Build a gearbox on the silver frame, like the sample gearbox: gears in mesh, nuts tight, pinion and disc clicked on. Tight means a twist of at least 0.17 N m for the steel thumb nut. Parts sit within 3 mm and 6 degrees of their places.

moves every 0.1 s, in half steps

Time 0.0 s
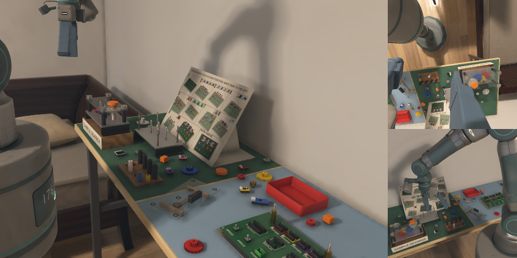C520 R406552544500600500492500600090e392440463

R498498498
E510499
E535496
E568492
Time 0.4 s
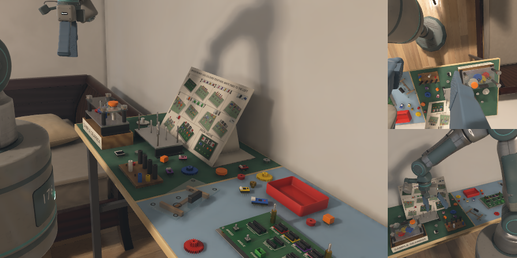C520 R406552545500600500492500600090e392440463

E597489
E610487
E602488
E576491
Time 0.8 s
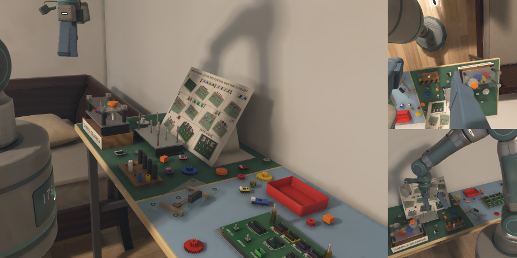C520 R406552545500600500492500600090e392440463

hold
hold
hold
hold
hold
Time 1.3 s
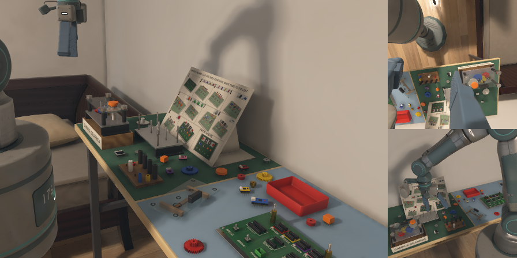C520 R406552545500600500492500600090e392440463

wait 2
R498502498
R498514498e500516502
R498530498e500534500
R498544496e500546502
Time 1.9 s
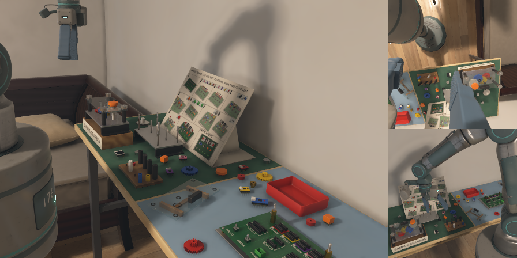C520 R406556545500600500492500600090e392444463

R498552496e501546506
R498546498e500544504
R498542498e500544502
R498540498e500544500
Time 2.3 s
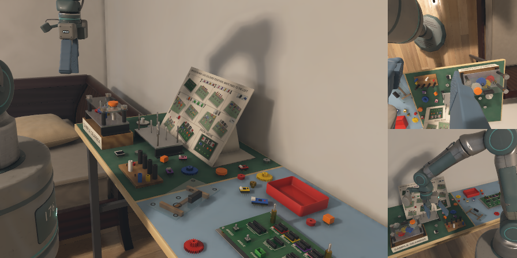C520 R406565545500600500492500600090e392453464

R498538496e500544500
R498526498e498542496
R498510498
hold
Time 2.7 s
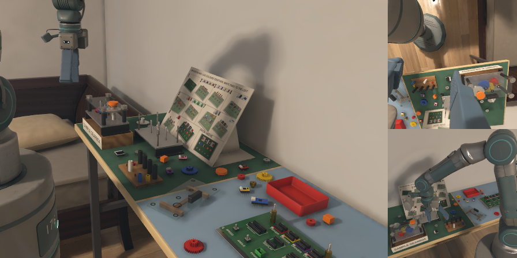C520 R406572544500600500492500600090e392461463

hold
hold
hold
R512510495500502500460
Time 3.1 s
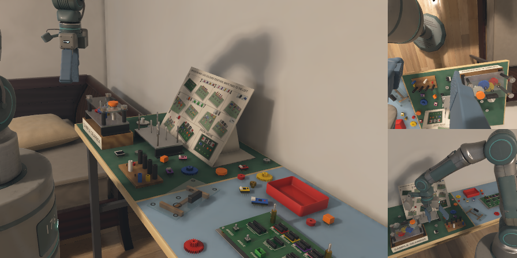C520 R406572544500600500492500600090e392460463

R531524493500506500460
R559544489500512500460
R583560484500516500460
R601574480500520500460
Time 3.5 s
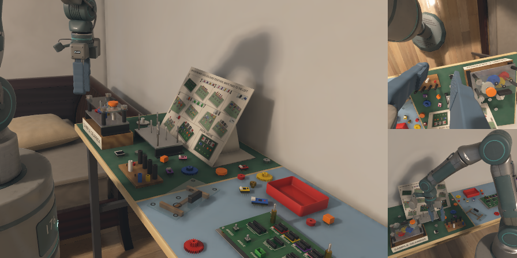C520 R418581543499600500499500600050e396462468

R606578479502520498500
R607580479502520498500
R609580479500520498500
R608580479500522496500
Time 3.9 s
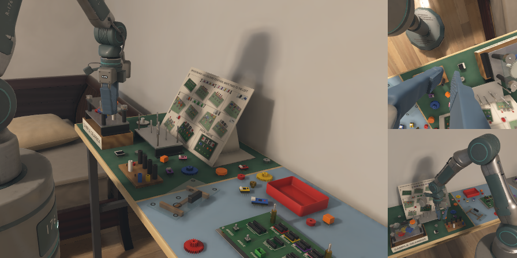C520 R441598539499600500514500599021e409468478

R608580479499522496500
R604576479502520498500
R597570483502518498500
R571550488501512496500
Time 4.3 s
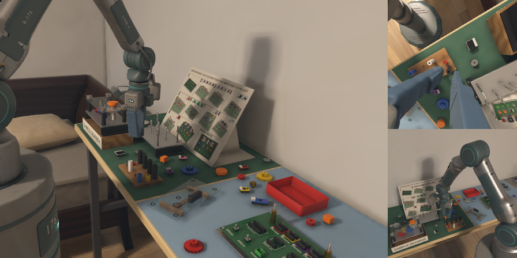C520 R463615535499600500529500596021e425478485

R543532491499508496500
R519512494
hold
hold
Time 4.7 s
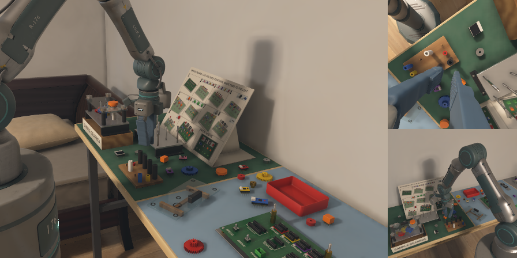C520 R469620533500600500532500595021e429482487

hold
hold
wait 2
R497496497
hold
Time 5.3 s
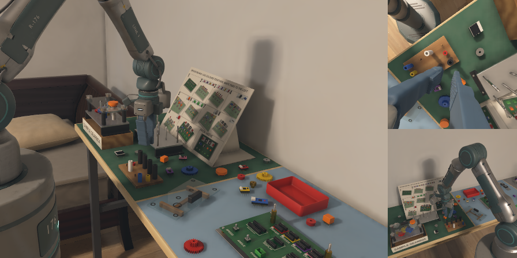C520 R469620533500600500532500595021e429481487

hold
hold
R485502501
R474508504
R470516506502502499500
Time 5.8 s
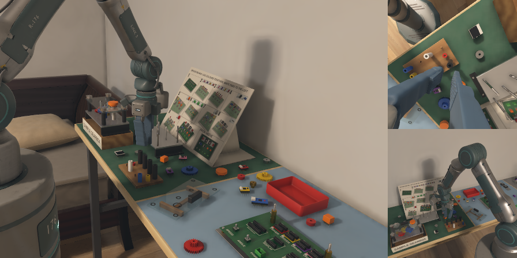C520 R466620534500600500532500595021e428481488

R476526504
R485528501
R496528499501500502500
R499526498
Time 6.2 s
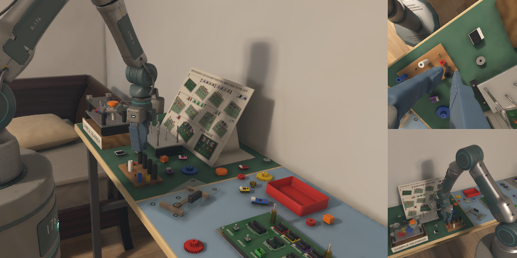C520 R463626535500600500533500594021e429484491

R499526498
R497522499
R497518499
R499508498
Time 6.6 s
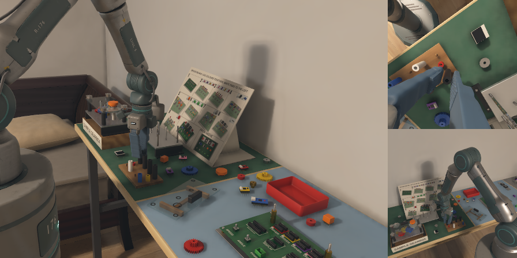C520 R463632535500600500533500594021e431487494

hold
hold
hold
R497498497500500500489
R496498495
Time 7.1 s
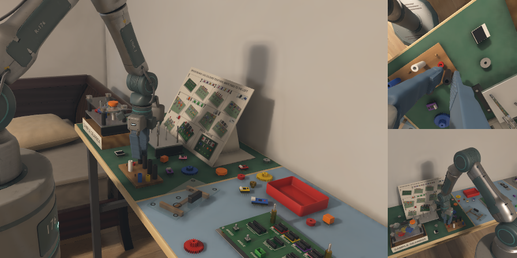C520 R463633535500600500533500594021e431488494

R498496494
R499496496
hold
R497496499500500500495
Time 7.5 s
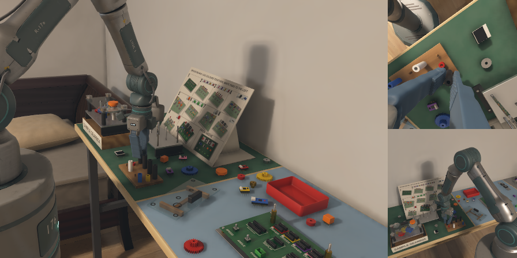C520 R463632534499600500533500594015e431487494

R497482499500500500504
R499462498
R497430499
R496406506
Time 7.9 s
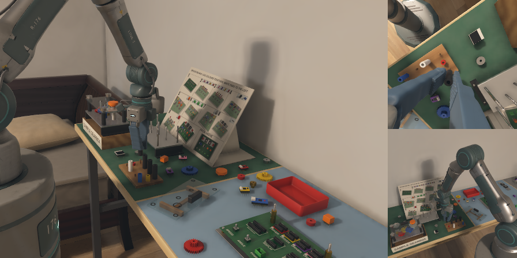C520 R463625534500600500533500594015e428483490

R491398537500496500500
R488408570500492500500
R483422596498488501500
R481434607500488500500
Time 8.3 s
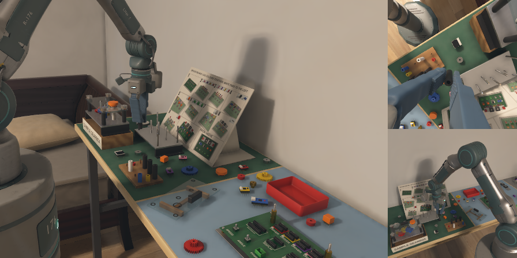C520 R461604550500600500527501596015e421478488

R479452614500488500500
R478470620502488499500
R478494623502488500500
R478510624502488500500
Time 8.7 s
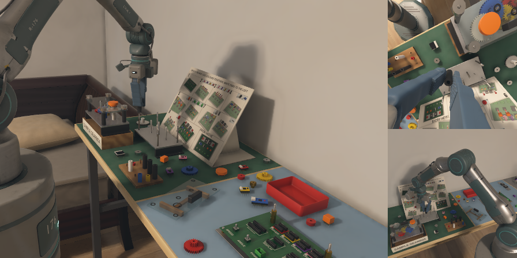C520 R457600576500600499519501598015e419486500

R478518616502490500500
R480518605502490500500
R485514575
R492510545504496499500
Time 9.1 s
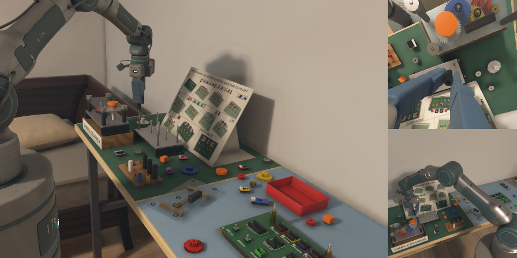C520 R453604595500600499513501599015e419501514

R497502521
R497498504502498500500
hold
hold
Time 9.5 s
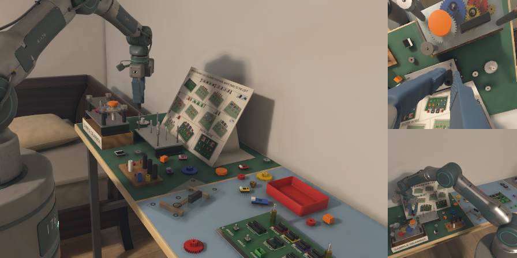C520 R453604597500600500512500599015e419503515

R498506500
R498512500
R498516500
R498512498502502502500
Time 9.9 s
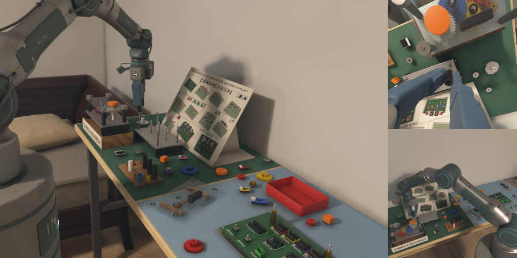C520 R453607597500600500512500599015e419505516

R498506498
hold
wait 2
R498498496
R497500494500498498500
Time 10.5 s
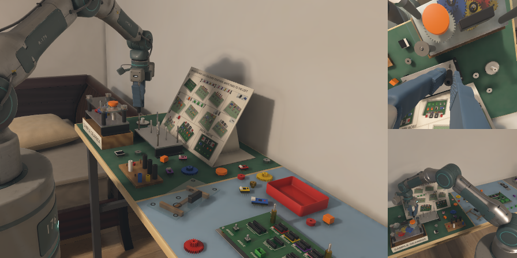C520 R453608597500600501513499599015e419505516

R497502494
R498504496
R498506498
R498508498
